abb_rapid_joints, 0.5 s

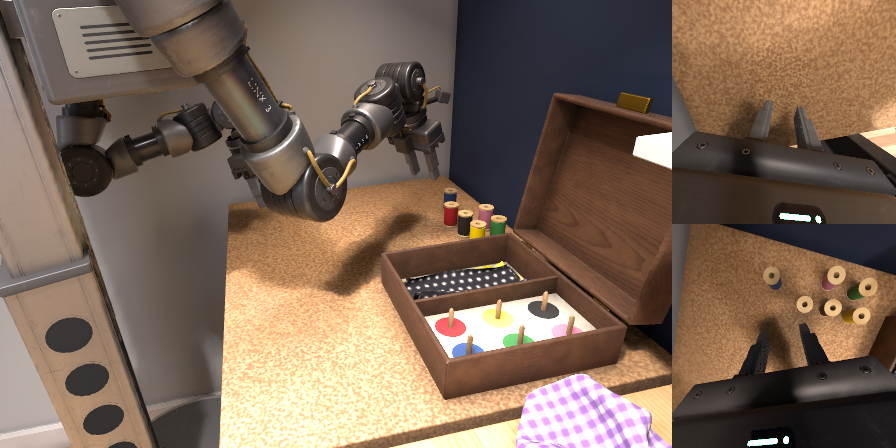R joints 23 -4 -22 92 1 -93 12, 588 -90 132, 37 6 -93, 17 -98 0, 42. L joints -20 -7 -11 128 -15 -98 -21, 303 128 72, 18 -16 -97, -67 -74 0, 31. Torso joints 835. Camera -22 -786 461, 44 79 -44, 86 -51 -6
T_ROB_R: MoveAbsJ [22.8,-4.1,-22.4,92.1,1.2,-93.5,11.9], vmax, fine, tool0;
T_ROB_R: g_MoveTo 42.3;
T_ROB_L: MoveAbsJ [-20.1,-6.9,-10.9,128.5,-14.7,-98.4,-20.7], vmax, fine, tool0;
T_ROB_L: g_MoveTo 30.8;
Set_torso [834.7];

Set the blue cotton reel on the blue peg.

T_ROB_R: MoveAbsJ [22.6,-4.0,-22.1,92.4,1.2,-93.5,11.7], vmax, fine, tool0;
T_ROB_L: MoveAbsJ [-19.9,-6.9,-11.0,128.3,-14.7,-98.4,-20.6], vmax, fine, tool0;
